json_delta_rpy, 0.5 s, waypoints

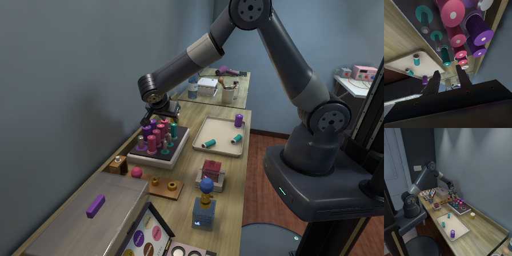R 493 -250 951, -28 -60 -75, 90 -43 1, 41. Base. Camera 527 545 1344, -13 -87 -48, -99 13 4

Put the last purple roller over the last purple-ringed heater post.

{"arm": {"position": {"x": -114.2, "y": -59.6, "z": 1.2}, "rotation": {"roll": 6.4, "pitch": -6.3, "yaw": -10.2}}, "base": {"forward": 0.5, "left": 0.4, "turn_left": 0.0}}
